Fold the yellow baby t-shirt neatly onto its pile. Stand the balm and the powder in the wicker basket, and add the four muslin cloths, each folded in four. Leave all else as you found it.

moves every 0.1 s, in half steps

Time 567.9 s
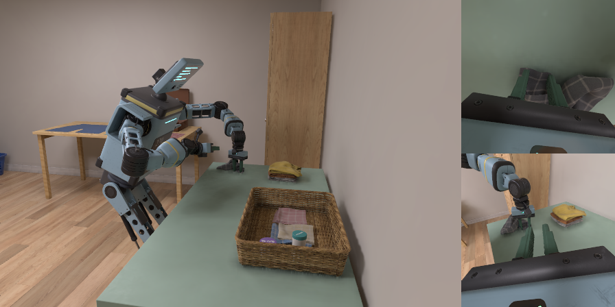C514 R482598673565518574576479438018e404587567 L511649736500600501414500550033e482564800

hold
L502506500498500500496
hold
hold
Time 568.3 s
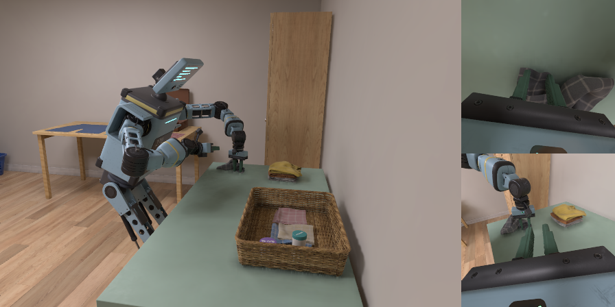C514 R482598673565518574576479438018e404587567 L512649736500600500414500550030e482564800

L500508500
L500508500500500498494
hold
hold
hold
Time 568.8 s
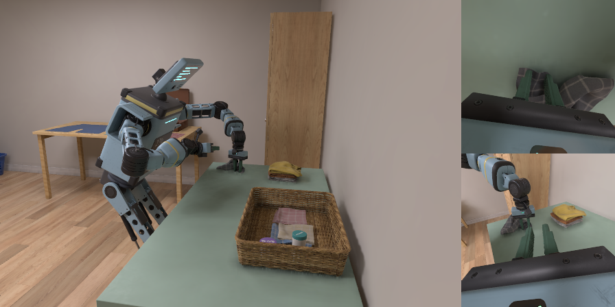C514 R482598673565518574576479438018e404587567 L512649736500600500413500550024e482564800

L500506500498500500495
hold
L500508500
hold
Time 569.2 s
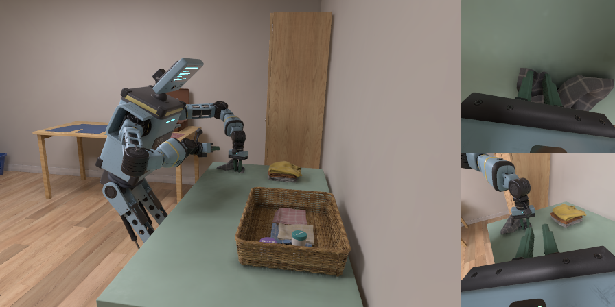C514 R482598673565518574576479438018e404587567 L511649736500600500413500550020e482564800

L500508500500500500494
hold
hold
hold
L500508500498502500496
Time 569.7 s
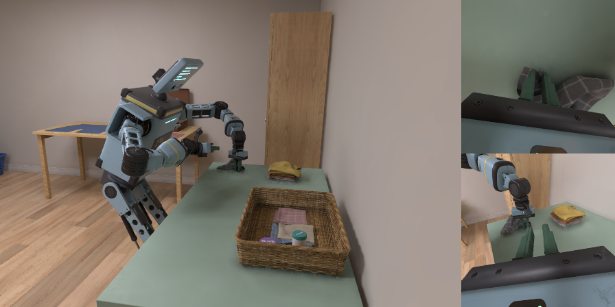C514 R482598673565518574576479438018e404587567 L511649736500600500413500550014e482564800

hold
L500508500500500498500
hold
L500508500500500500496
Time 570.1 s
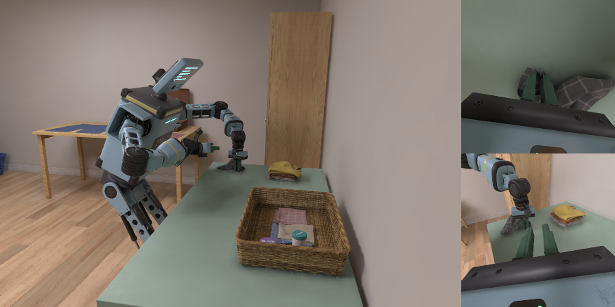C514 R482598673565518574576479438018e404587567 L511649736501600500413500550010e482564800

hold
L500506500498500500504
L500508500
L500508500500500500495
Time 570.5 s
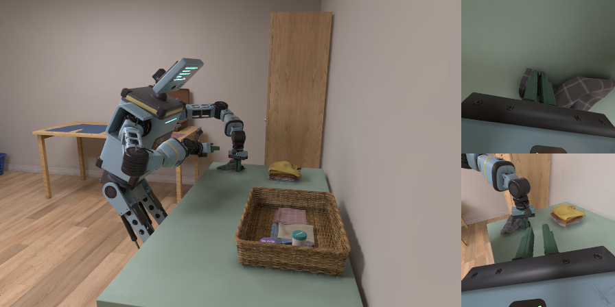C514 R482598673565518574576479438018e404587567 L512649736500600500413501550006e482564800

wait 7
L498510500
hold
hold
L500504500
L500506500
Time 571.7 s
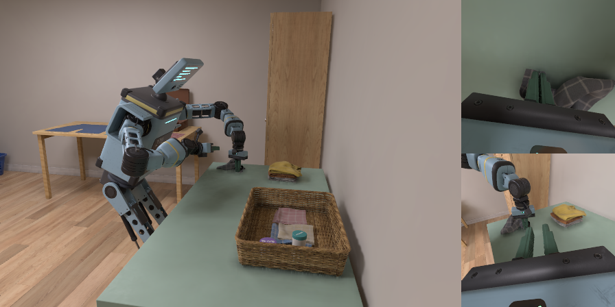C514 R482598673565518574576479438018e404587567 L512649736500600500413500550002e482564800

hold
L498504500
L498502500
hold
L500500500
hold
L500500500
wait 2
L500486502
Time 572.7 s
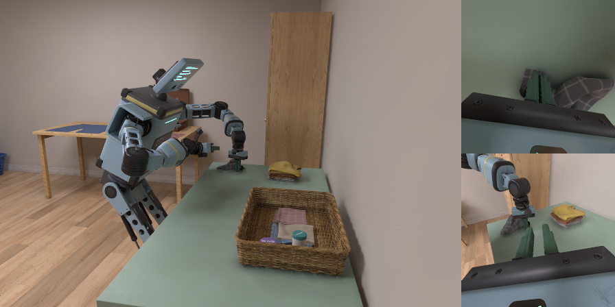C514 R482598673565518574576479438018e404587567 L512649736500600500413500550002e482564800

L500470502
L500460500500498500500
L500458500
L500454500
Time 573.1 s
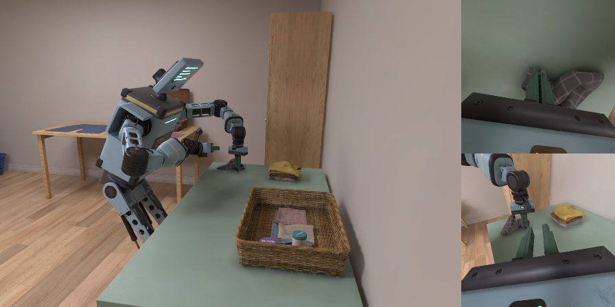C514 R482598673565518574576479438018e404587567 L512642736500600500413501549002e481561802

L500448500500498502500
L500442500500496502500e496468501
L502438498500496500500e493464505
L501430496500496500500e494466501
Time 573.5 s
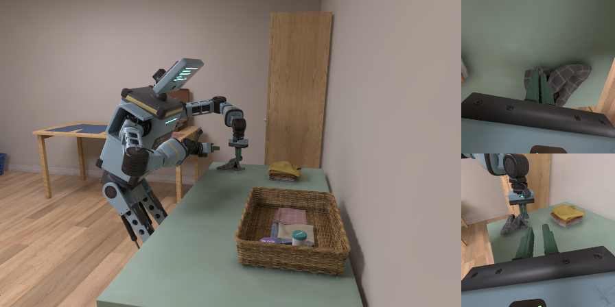C514 R482598673565518574576479438018e404587567 L512629736500600500412500548002e480555803

L501424494500494500500e494464499
L502418491502494500500
L502416489502494500500
L502416489500494502500
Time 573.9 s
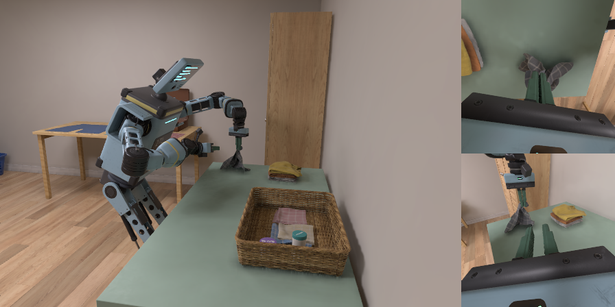C514 R482598673565518574576479438018e404587567 L512612734500600500410500544002e478547802

L504414487500494502500
L503418485500494500500e493458485
L503422485500494500500
L503426485500494500500
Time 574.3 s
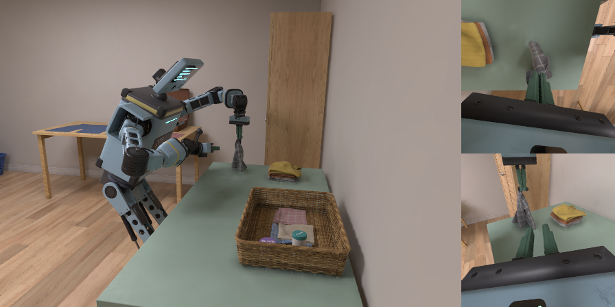C514 R482598673565518574576479438018e404587567 L512594731500600500408500540002e477539799

L502430481500494500500
L502432479502492500500
L503432475502492500500
L504434471500494500500
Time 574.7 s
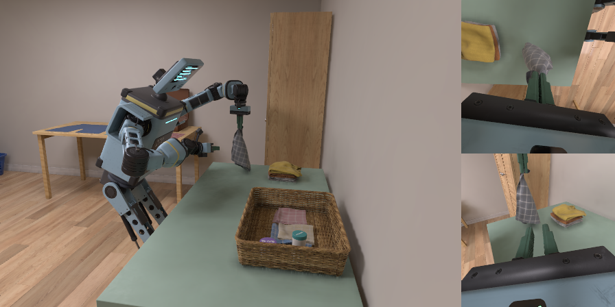C514 R482598673565518574576479438018e404587567 L513579727500600500406500535002e477533794

L504436467500494500500e496466460
L503436465500492500500e493464456
L503438463500492500500e495468452
L504440460500492500500
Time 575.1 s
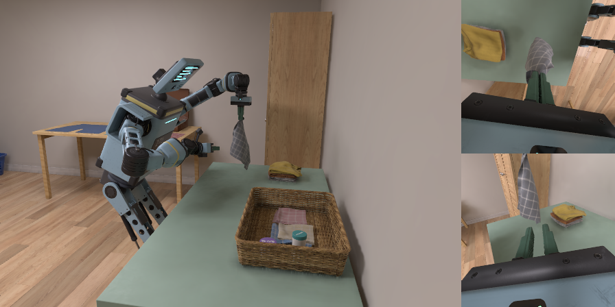C514 R482598673565518574576479438018e404587567 L513565719499600500405499530002e476526784

L504438458500494498500
L503442455500494500500
L504448456500494500500
L503468473
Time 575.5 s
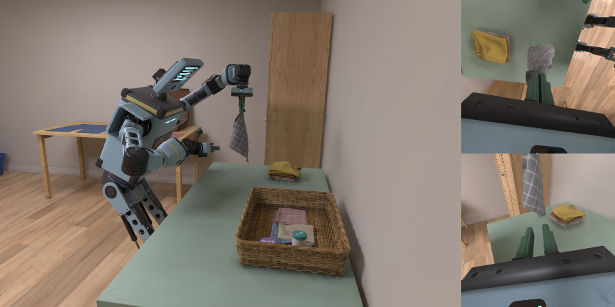C514 R482598673565518574576479438018e404587567 L514553710499600500403499526002e475521771

L500488492500498498500
L500500502
hold
hold
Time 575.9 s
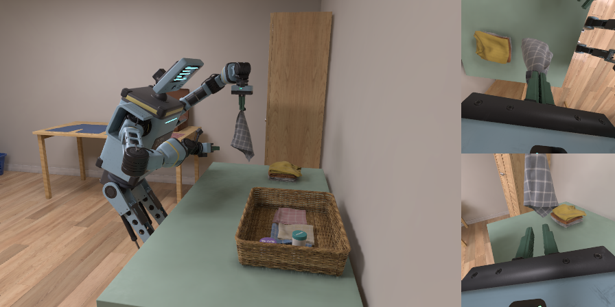C514 R482598673565518574576479438018e404587567 L514551709500600500403500525002e474521770

hold
hold
L502502500
hold
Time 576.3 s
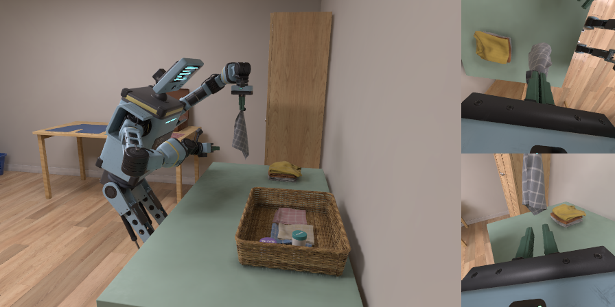C514 R482598673565518574576479438018e404587567 L514551709500600500403500525002e474521770

hold
hold
hold
hold
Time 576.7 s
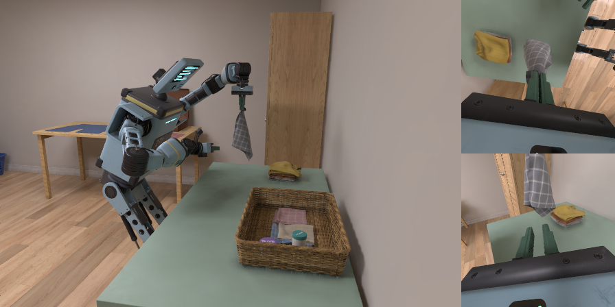C514 R482598673565518574576479438018e404587567 L515552709500600500403500525002e475521770

hold
hold
hold
hold
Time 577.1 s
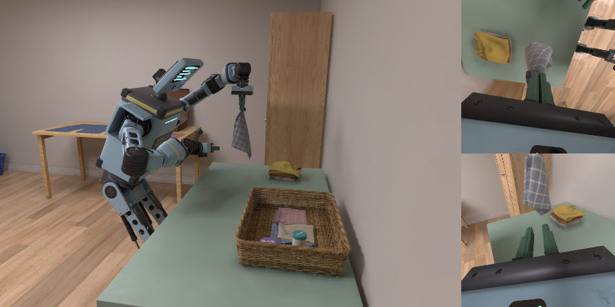C514 R482598673565518574576479438018e404587567 L515552709500600500403500525002e475521770

hold
hold
hold
hold
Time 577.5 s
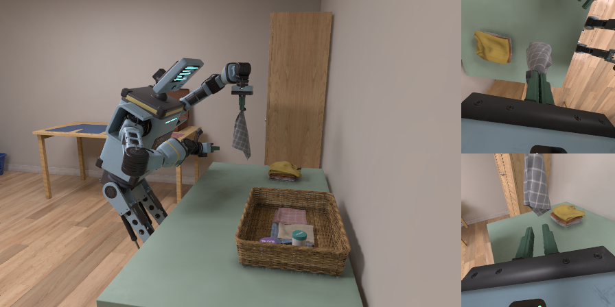C514 R482598673565518574576479438018e404587567 L515552709500600500403500525002e475521770

hold
hold
hold
hold
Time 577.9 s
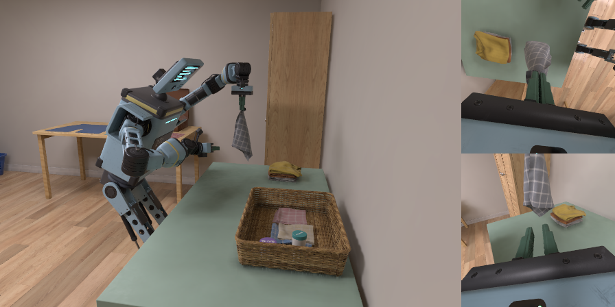C514 R482598673565518574576479438018e404587567 L515552709500600500403500525002e475521770

hold
hold
hold
hold
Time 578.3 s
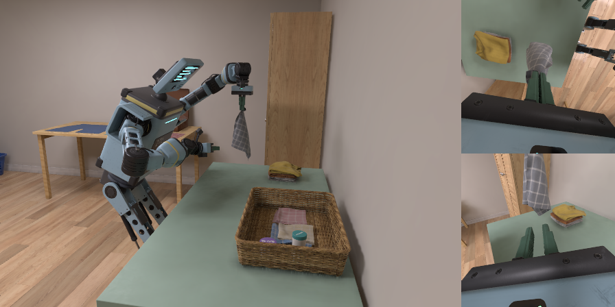C514 R482598673565518574576479438018e404587567 L515552709500600500403500525002e475521770

hold
hold
hold
hold
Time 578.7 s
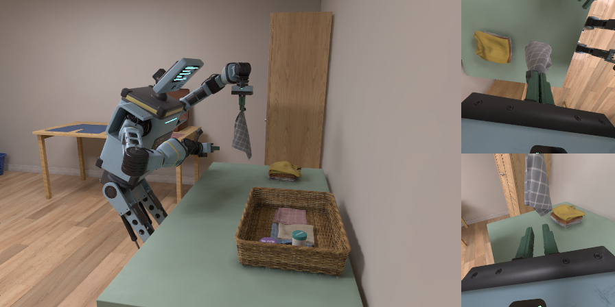C514 R482598673565518574576479438018e404587567 L515552709500600500403500525002e475521770

hold
hold
hold
hold
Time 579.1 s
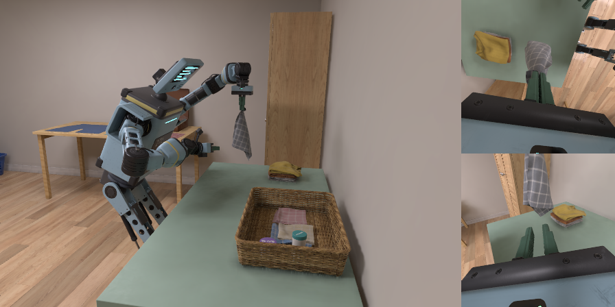C514 R482598673565518574576479438018e404587567 L515552709500600500403500525002e475521770

hold
hold
hold
hold
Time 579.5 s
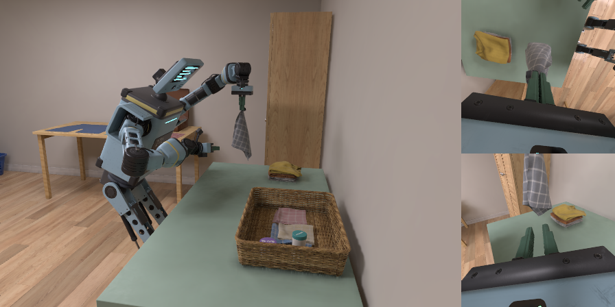C514 R482598673565518574576479438018e404587567 L515552709500600500403500525002e475521770

hold
hold
hold
hold
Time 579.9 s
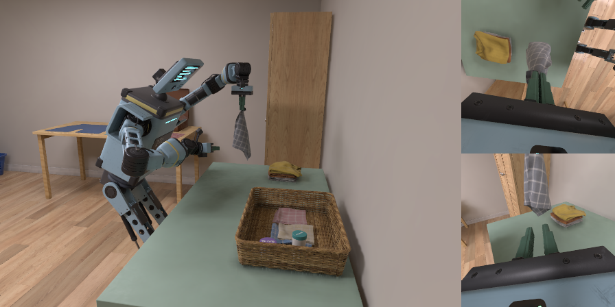C514 R482598673565518574576479438018e404587567 L515552709500600500403500525002e475521770

hold
hold
hold
hold
